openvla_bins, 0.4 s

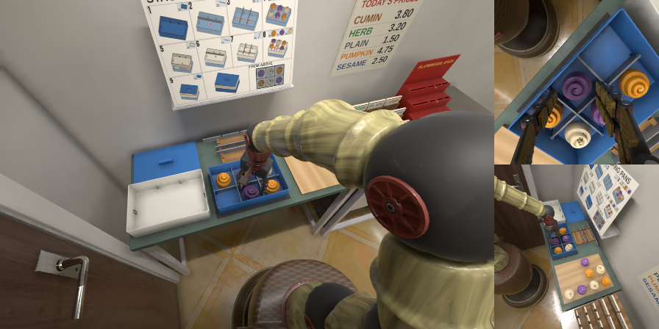R 19 80 784, -6 54 84, -89 -41 20, 68. Base. Camera 769, 0 -57 -82

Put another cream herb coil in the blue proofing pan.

150 112 115 127 135 137 137 128 128 128
